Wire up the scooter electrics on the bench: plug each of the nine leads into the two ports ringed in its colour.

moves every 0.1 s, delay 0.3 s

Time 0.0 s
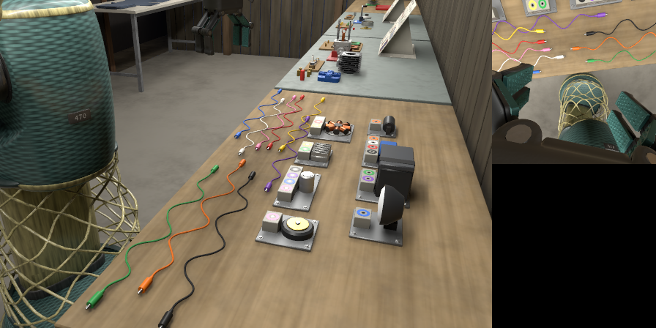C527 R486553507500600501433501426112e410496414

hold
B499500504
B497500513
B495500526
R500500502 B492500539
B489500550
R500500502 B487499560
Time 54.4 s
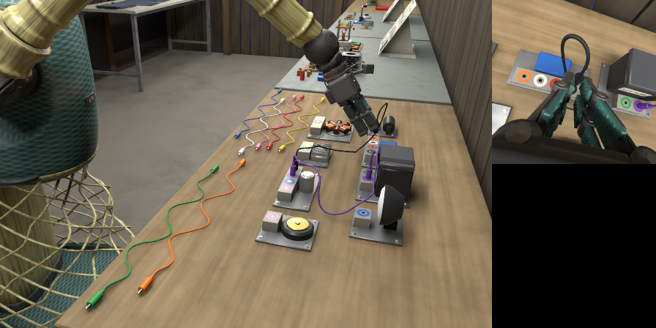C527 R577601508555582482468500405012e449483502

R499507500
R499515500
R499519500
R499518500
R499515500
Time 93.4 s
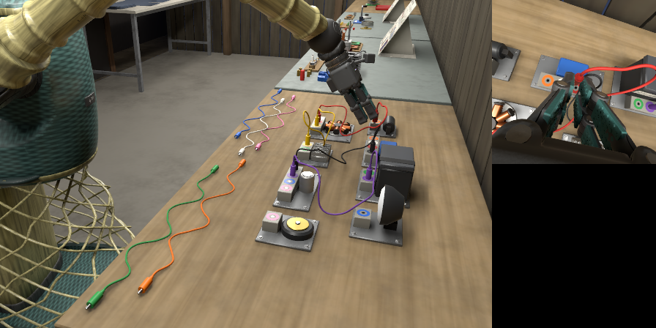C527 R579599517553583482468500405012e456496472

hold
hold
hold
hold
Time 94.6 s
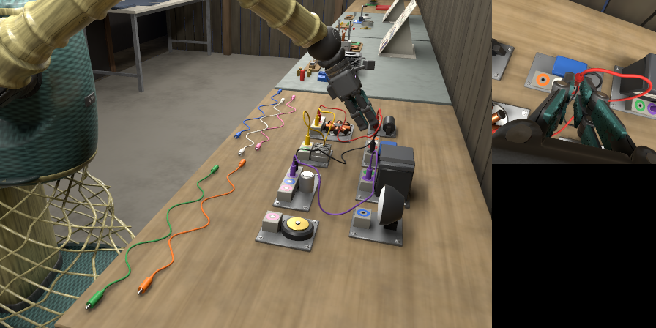C527 R579601516553583482468500405012e457497472

R500507501
R501514503
R501518502
R500517500499500500500
R499513499e505507500
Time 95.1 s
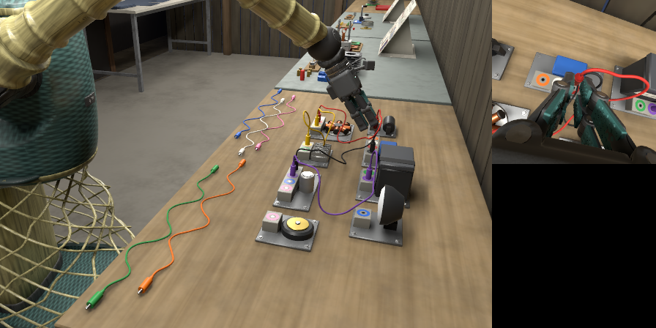C527 R579602516553583482468500405012e457497472

R499510499e504506498
R499507497e501503498
R498504496e500500498
R499501496e499499497
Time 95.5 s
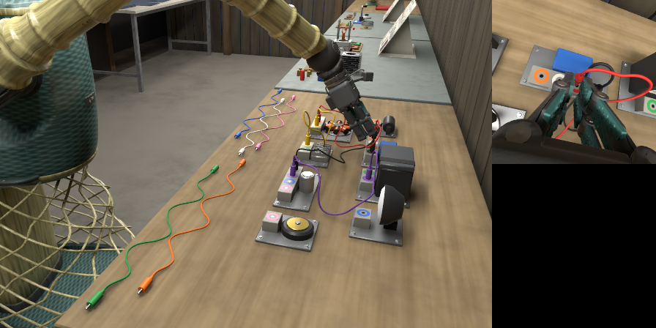C527 R579609517553582481468499405012e460501474

R500501497e500500498
R500503499e500501500
R500504500
R500503501
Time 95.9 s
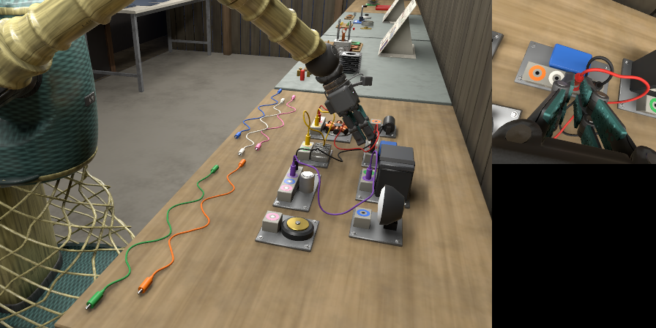C527 R579611515553582481468499405012e460501473

R500503501
R499504501
R499504500
hold
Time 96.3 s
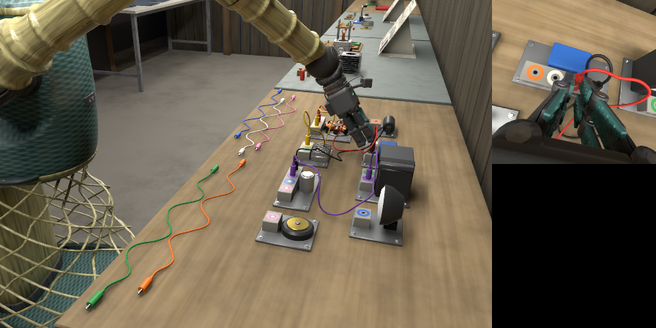C527 R579612515554582481468499405012e460501474

R500504499
hold
hold
hold
R500507500
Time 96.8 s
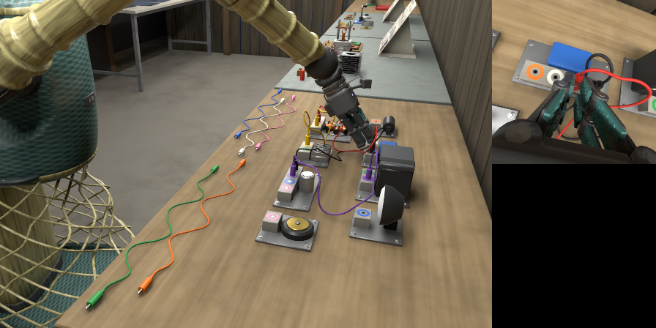C527 R579613515554582481468499405012e460501474

R500511500
R500515500
R500517500
R500515500
hold
R500508500
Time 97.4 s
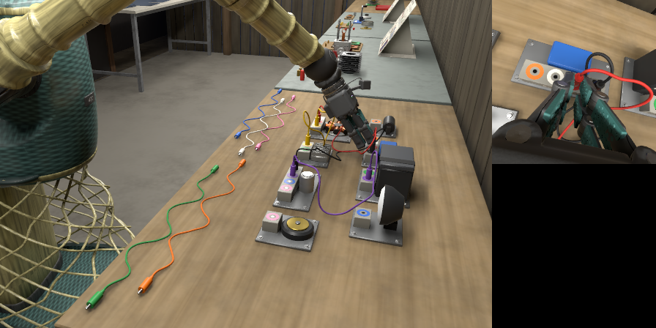C527 R579614515555581481468499405012e460501476

R500503500
R500500500501500503500
R500498500
R500497500
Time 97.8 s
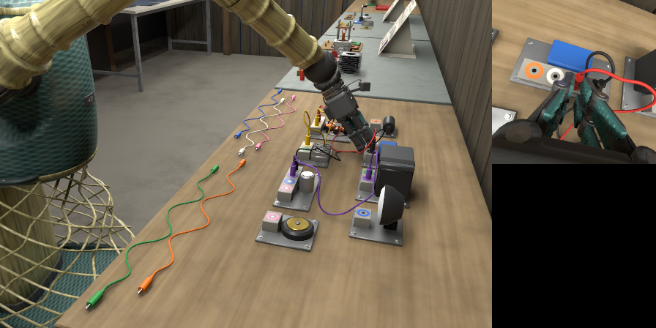C527 R579614515555581480468499405012e460501476

hold
hold
R500499500
hold
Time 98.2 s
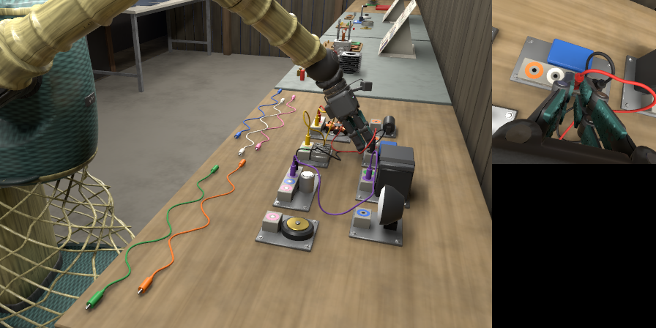C527 R579614515553583481468499405012e460502474

hold
hold
R500500500500500500500
hold
hold
hold
R500500500500500500510
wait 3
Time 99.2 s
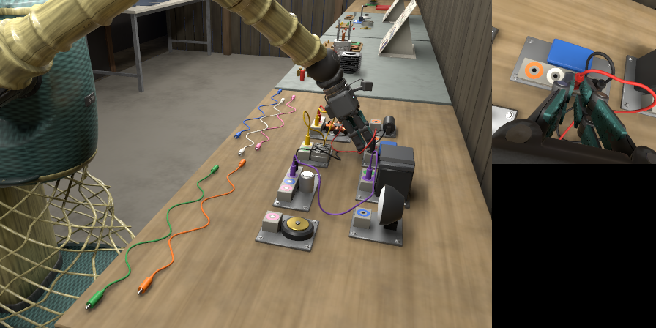C527 R579614515553583481468499405012e460502474

R499497500
R495486502500500499500
R491472504499499500508
R486458506497495505500e486481489
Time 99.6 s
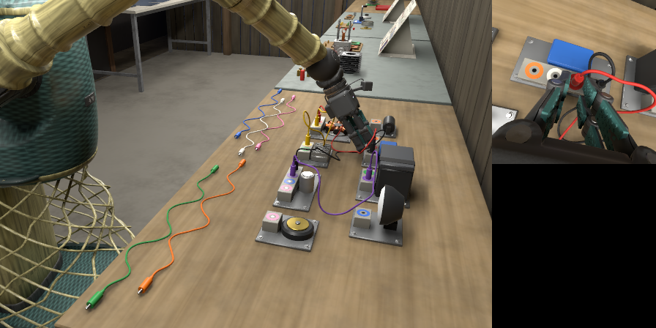C527 R578614515553583481468499405022e460502474

R482451506494490511500e486484483
R476451506490485518500e489489485
R470455508486480524500e493493492
R466466508485478526500e497496500
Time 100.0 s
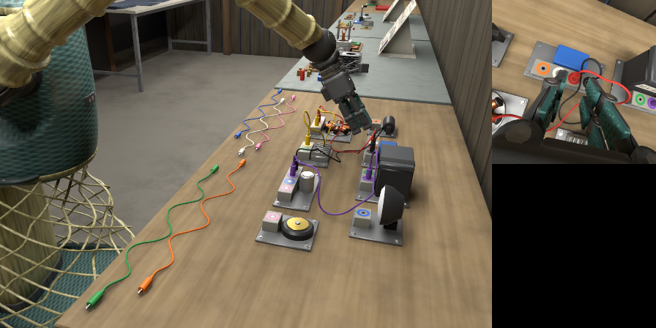C527 R574600517550585481473495404030e456495473

R463478507485478526500e499497506
R461489506485478526500e502500511
R460495507485478527500e504501515
R460501507485478527500e505502518
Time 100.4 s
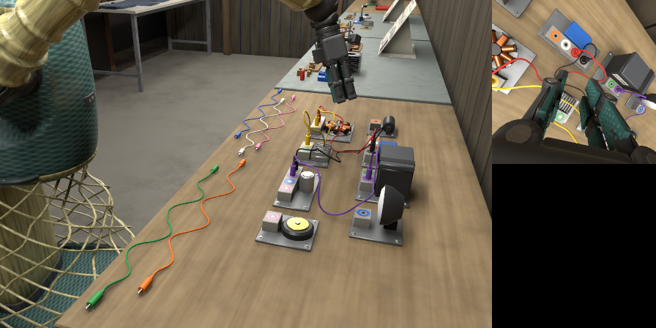C527 R560583520526593475508472404030e452491469

R461505506485478526500e506503519
R460510505485478527500e507505521
R460514505485478527500e508506522
R459520506484478526500e509508524
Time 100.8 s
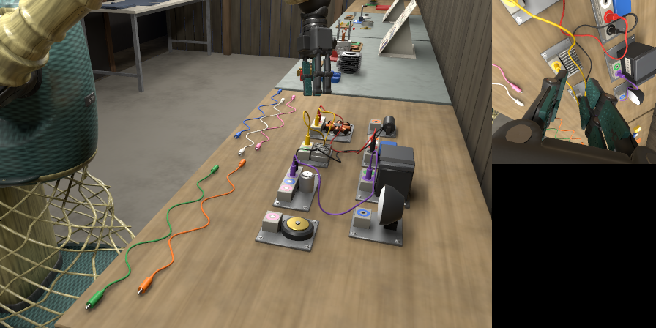C527 R541582523499590456555464425030e453491476

R460525506485478526500e508508528
R461533505485479526500e506505540
R465537505487481523500e505506542
R470536505489485518500e503505542
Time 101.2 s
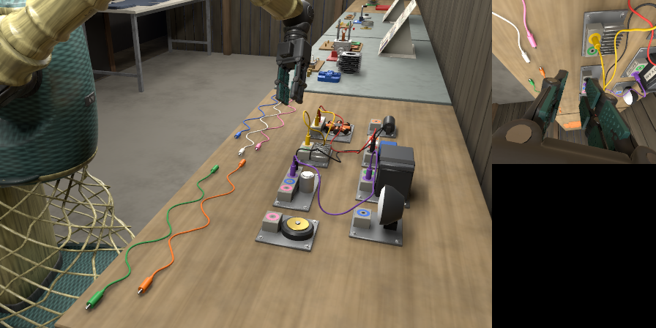C527 R526588525487577437584475452030e455492482

R477531502493490513500e502505533
R484521501496495507500e502505517
R490512501
R496505500
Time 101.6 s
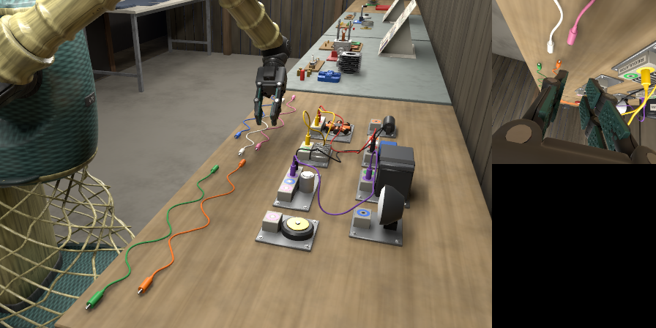C527 R511603527485559421598497478030e457494499

hold
hold
R500509502501501500494
R499517503501503500500
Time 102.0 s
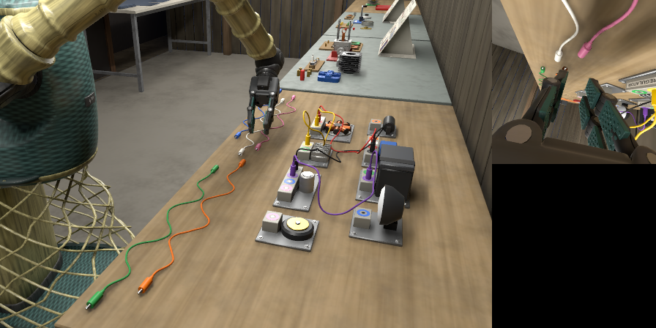C527 R508607527484557419598500481030e458496504

R500521502500502500500
R500520501
R499515500e507511501
R500511500
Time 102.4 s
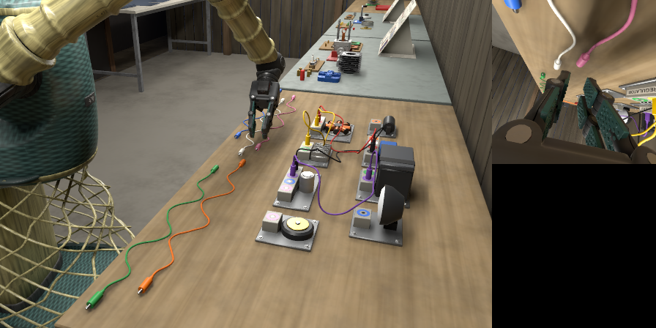C527 R508612528482558420598500478024e459498505

R500507499
R500503500500500500476
hold
hold
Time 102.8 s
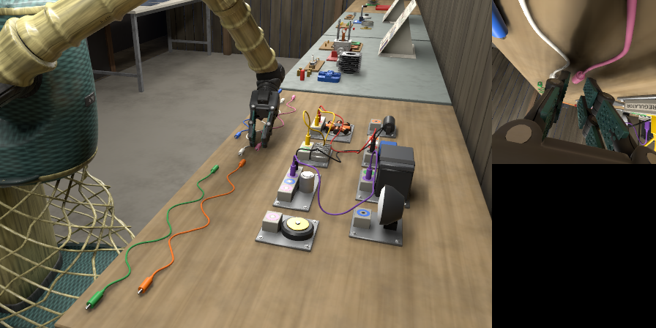C527 R508619528482557420598500479024e462503506

hold
R499498499
R498489496501501499500
R498478493502503496500
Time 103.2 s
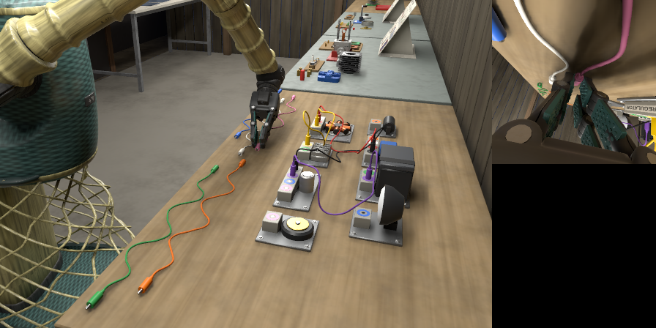C527 R508619528482557420598500479012e462503506

R497465487506509490500e482469473
R496458481509515484500e474460459
R497458474512519480500e469458451
R499463470513520477500e465461448
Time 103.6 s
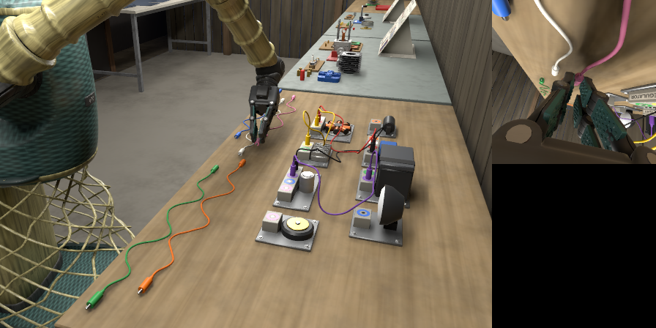C527 R507612526482560422597496475012e460499504

R502471468513520477500e465468447
R504477465513520477500e465473448
R505484464513521477500e465478450
R505489464513521477500e465482452
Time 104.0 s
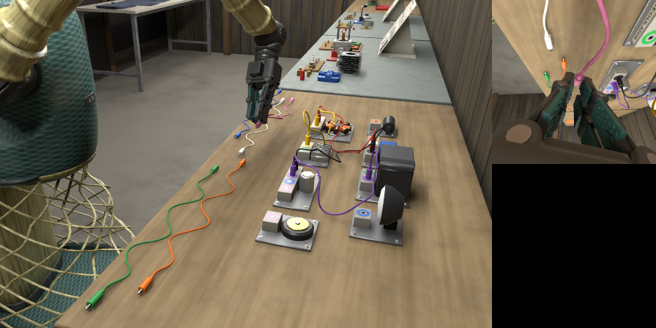C527 R507594512486580442578472443012e443478478

R505493464513520477500e464486454
R506496464513520477500e464488458
R506498464513520477500e464489462
R506498464513520477500e464490466
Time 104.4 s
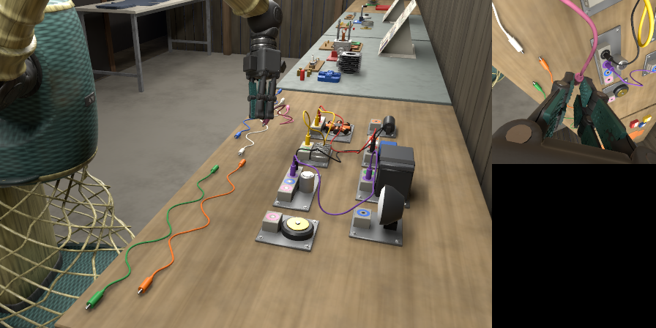C527 R509589498499591459549465420012e432471462

R506501463513520476500e465491472
R506505462513520476500e469492479
R506510462512520478500e476492489
R507515463511519479500e486492500
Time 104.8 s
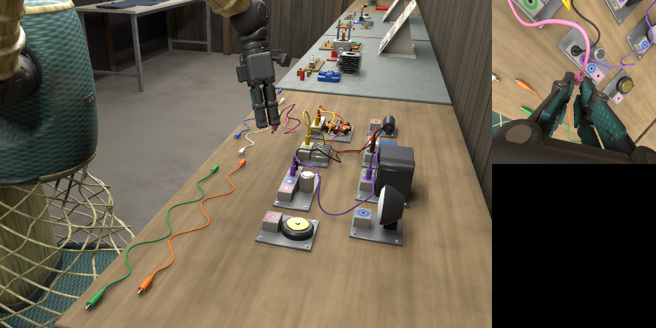C527 R512588480525594477505475403012e413466442

R506521469509515483500e497494508
R503524476507511487500e505498508
R502519484503506493500
R501512492
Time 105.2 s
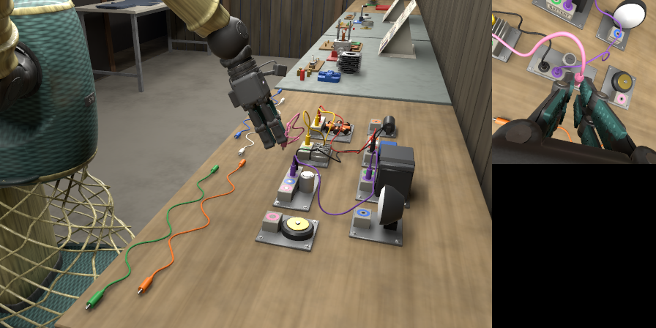C527 R515595464548586483473495404012e406463439

R501505496
hold
hold
hold
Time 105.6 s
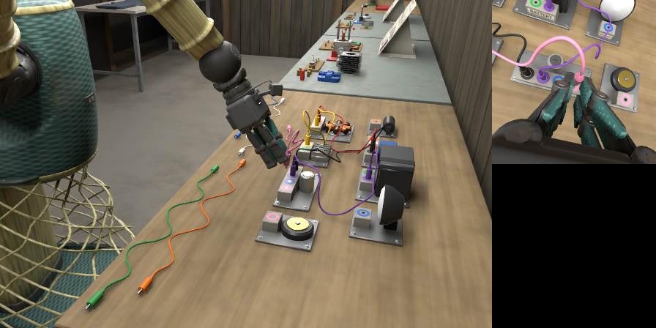C527 R515601460552584483468500405012e408464440

hold
R500507500501500498500
R500515499501500497500
R501519498
R501518499500500499500
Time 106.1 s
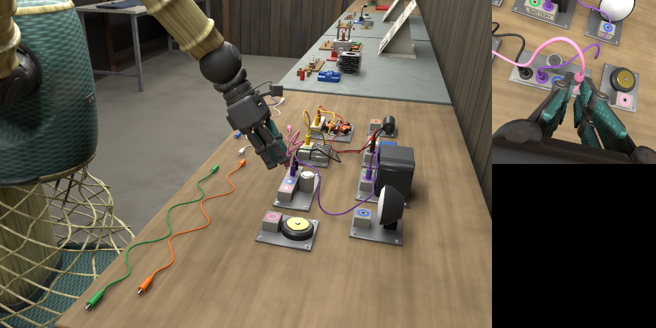C527 R516601459552584482468500405012e408465440

R500514500
R499511500
R499509500
R500508501
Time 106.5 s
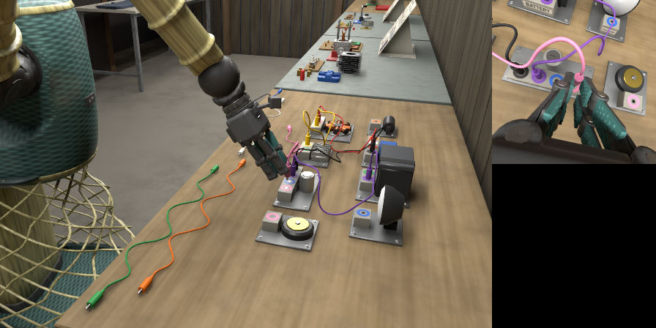C527 R516608459554582483468501405012e413470435

R500506501
R500505501
R499505500
R499507500501500501500
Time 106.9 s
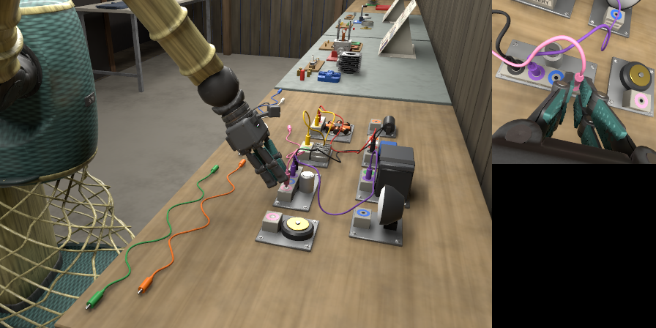C527 R516612459555582483468501405012e415473432

R500508500
R500508500
R500509500
R500510500
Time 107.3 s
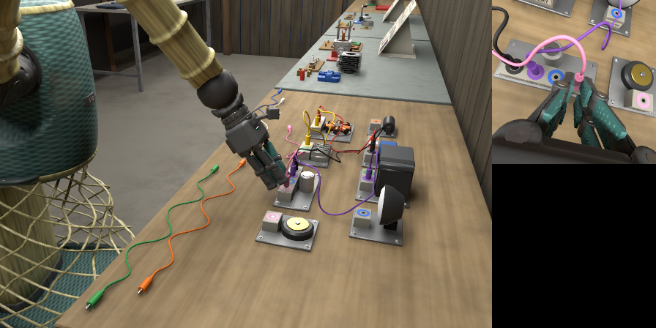C527 R516613459555581482468501405012e416475431

R500510500
hold
R500505501
R500503500
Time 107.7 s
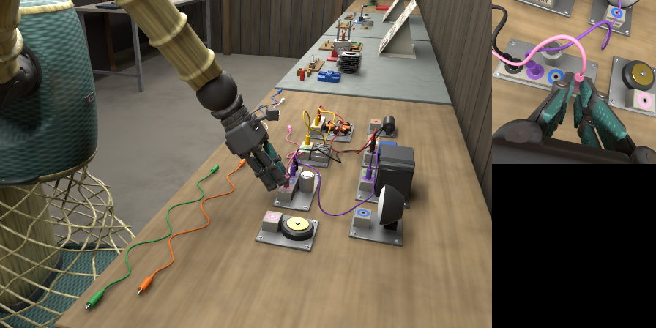C527 R516614459556581482468502405012e416476429

R500501500
R500499501
hold
R500499501
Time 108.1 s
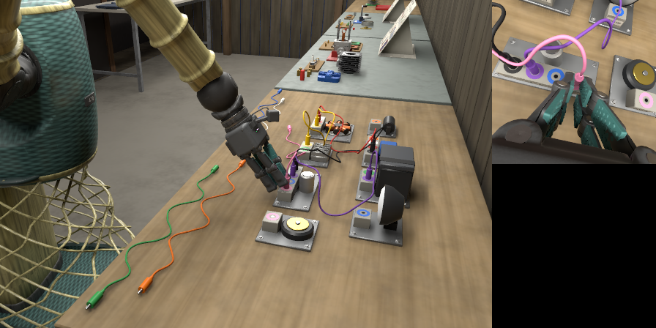C527 R516614459555582483468502405012e416475430

hold
hold
R500499501500500500510
hold
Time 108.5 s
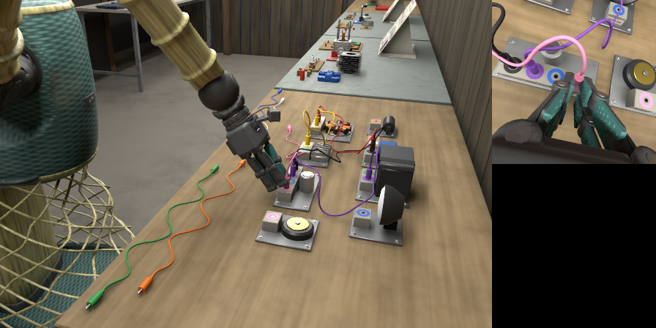C527 R516614459554582483468502405012e416475431

hold
hold
R496495500
R490486503
R483474506501501501500
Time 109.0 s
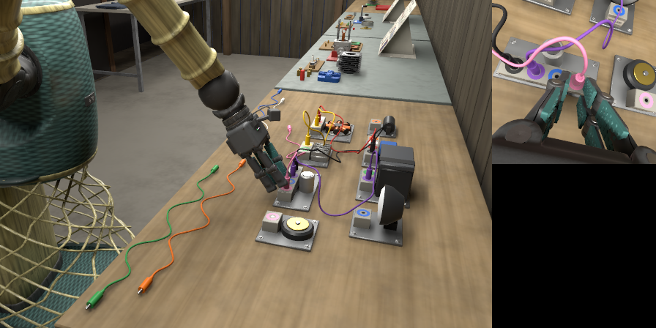C527 R516614459554582483468502405022e416474431

R478463509504502502500
R479461516507505504508e463474509
R484465523509507507500e471491490
R489471529512508509500e481503480
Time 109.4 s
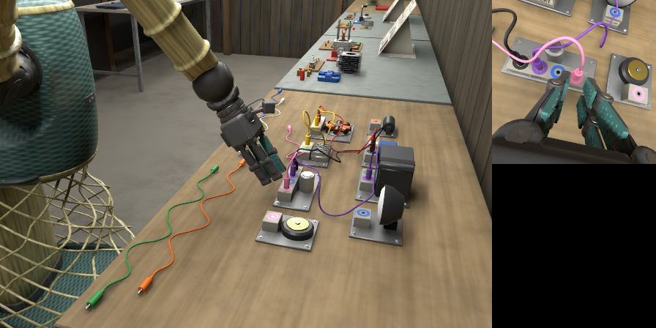C527 R510606461553583484467503406022e406466435

R499479539516511512500e499511481
R509486551519514514500e521520485
R517495558521515516500e535528486
R521500556523516516500e542532489
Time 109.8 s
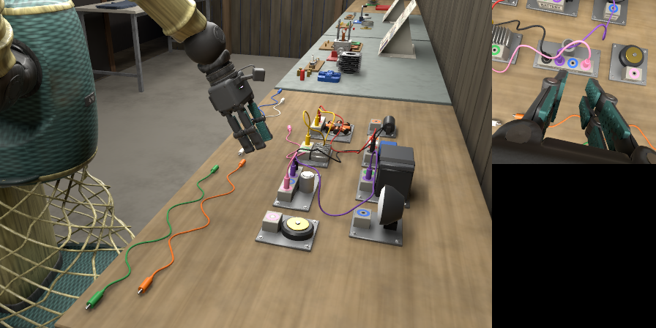C527 R504593469545589490458511410030e397464431

R521502555525517517500e542531495
R521502555525517517500e541532497
R520503556525517516500e540537494
R520503554525517516500e539540493
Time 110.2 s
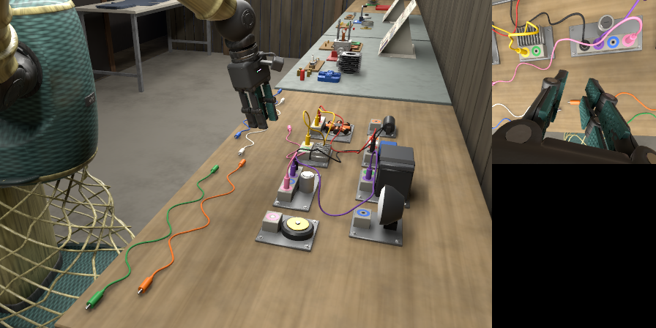C527 R511589495522597514432525431030e414476427

R520504554525518516500e538542494
R521505556525518516500
R520509557524517516500
R519514556523516515500
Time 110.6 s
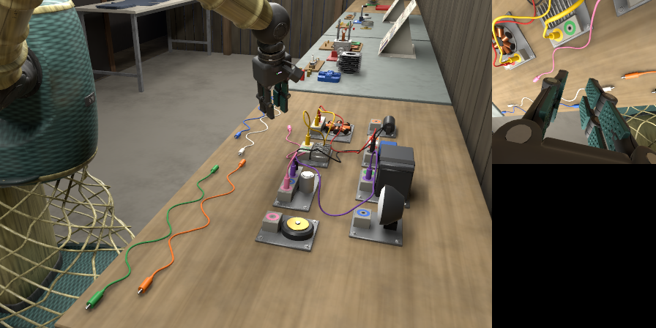C527 R519590519506590544412525460030e431491426

R518520552521514513500e534551502
R516525548518512511500e532553502
R513526539514510508500e527546504
R510524530510507506500e521537505
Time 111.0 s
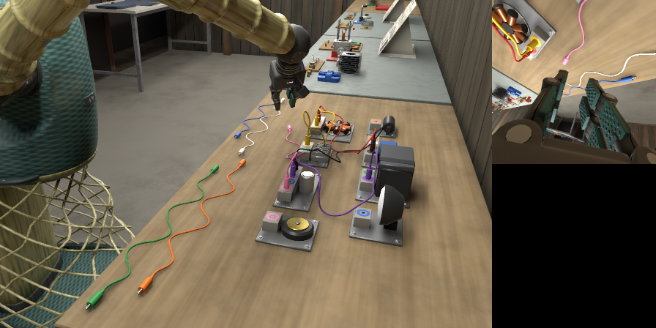C527 R526594540501574567402513487030e443504428

R507518521506504503500e514526505
R504513512e509515505
R502506506e504506503
Re501502501
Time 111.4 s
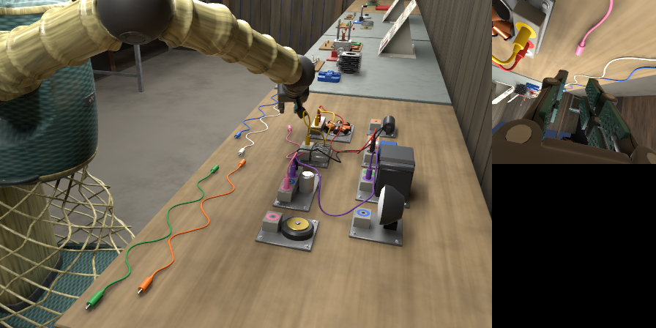C527 R532604557502559581400501502030e454523431

hold
hold
R500509499500500500492
R500518498
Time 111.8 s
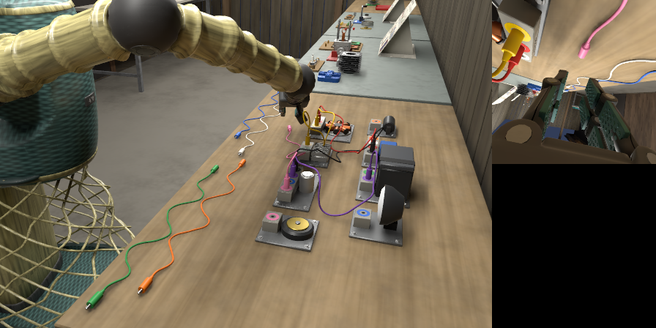C527 R533607561503557582400500503030e457526432

R500523499500501500500
R500521500
R500515500
R500510500
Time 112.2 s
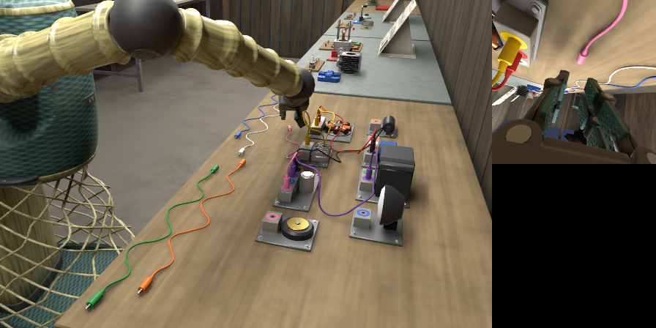C527 R533612560503557582400500503022e458530432

R500506500
R500503500500500500478
R500501500
hold
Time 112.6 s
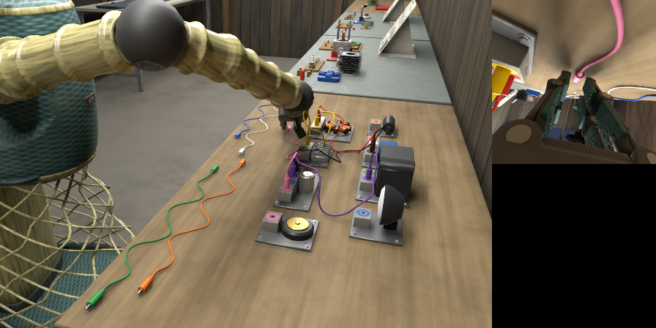C527 R533619560503557582400500504022e459533432

hold
R500499500
R498489497499499500500e496493497
R497476492498498499500
R495463486495496496500
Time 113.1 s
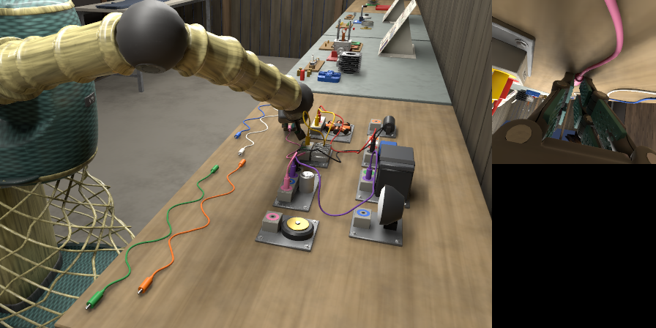C527 R533619560503557582400500504012e459533432

R493455480491494494500
R492454469488492493500e474448498
R490458459486490491500e470452494
R490470449484488490500e469458491
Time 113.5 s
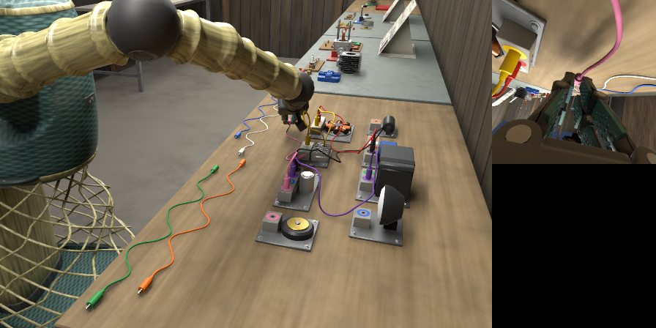C527 R532610557503560580400503501012e455525431

R489481441482486489500e468463491
R488490438480485488500e468466492
R488495437479485486500e468468493
R488496437478485486500e468468495
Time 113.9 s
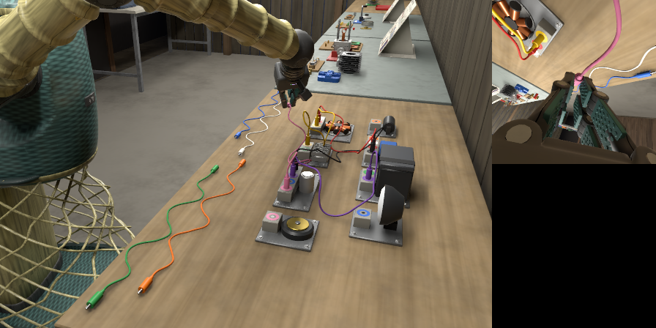C527 R528591536502576565403517483012e439501426

R487497436477484486500e466469496
R487497437477484486500e465471496
R486498437477484485500e464473496
R486499436477484485500e462474496
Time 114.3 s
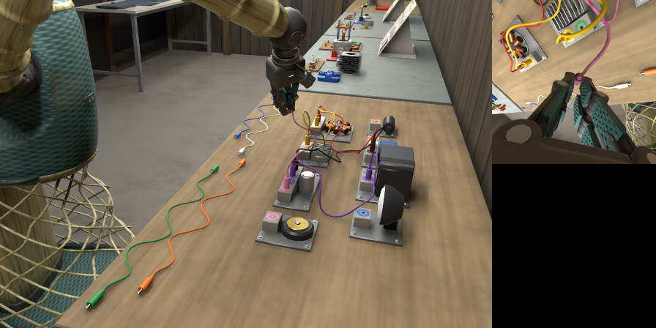C527 R522589509508591540415527455012e424488422

R486499437477485486500e463477497
R486499437478485487500e462479496
R486500437480486488500e462482495
R486502438481487488500e464486494
